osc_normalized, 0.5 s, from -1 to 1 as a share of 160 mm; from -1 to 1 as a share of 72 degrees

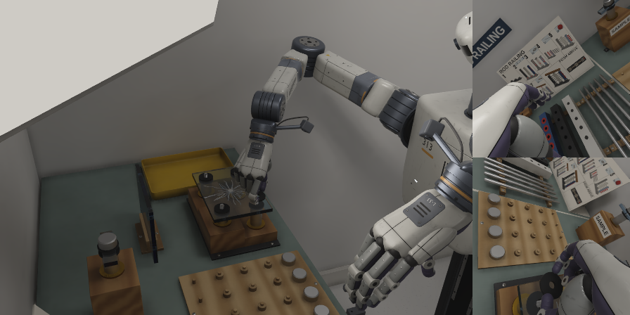R 464 -197 934, 0 0 -100, 62 79 0, 20, tips 17 22 107, 17 70 108, 6 45 66, -10 42 59, -22 40 53. L 459 305 1137, 0 0 -100, -100 0 0, 96, tips 15 12 123, 21 -106 124, 4 -106 125, -13 -107 122, -28 -104 102. Base. Camera 798 692 1596, -26 -83 -50, -96 30 0

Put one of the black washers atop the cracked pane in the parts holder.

[0.176, 0.614, -0.226, 0.002, 0.000, 0.329, 0.67, 0.000, 0.000, 0.000, 0.000, 0.000, 0.000, 0.000, 0.000, 0.000, 0.000, 0.000, 0.000, 0.000, 0.000, 0.000, 0.000, 0.000, 0.000, 0.000, 0.000, 0.000, -1.00, 0.000, 0.000, 0.000, 0.000, 0.000, 0.000, 0.000, 0.000, 0.000, 0.000, 0.000, 0.000, 0.000, 0.000, 0.000, 0.000, 0.000, 0.000]
